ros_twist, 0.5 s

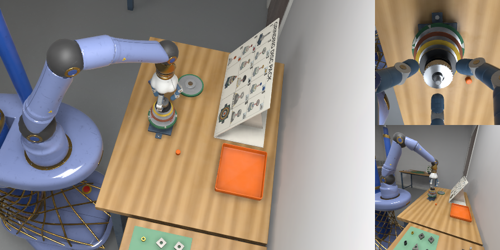R 410 239 161, -1 0 -100, 85 -53 0, 52, tips 0 -34 147, 30 17 147, -30 17 147. Base. Camera 559 -595 1402, -3 52 -86, 98 19 8

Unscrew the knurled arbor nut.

twist: {linear: {x: 0.001, y: 0.000, z: 0.000}, angular: {x: -0.01, y: -0.01, z: -1.90}}
gripper: {position: 0.052}
thumb: {thumb_x: 0.000, thumb_y: 0.000, thumb_z: 0.000}
index: {index_x: 0.000, index_y: 0.000, index_z: 0.000}
middle: {middle_x: 0.000, middle_y: 0.000, middle_z: 0.000}
cmd_vel: {linear: {x: 0.000, y: 0.000}, angular: {z: 0.000}}
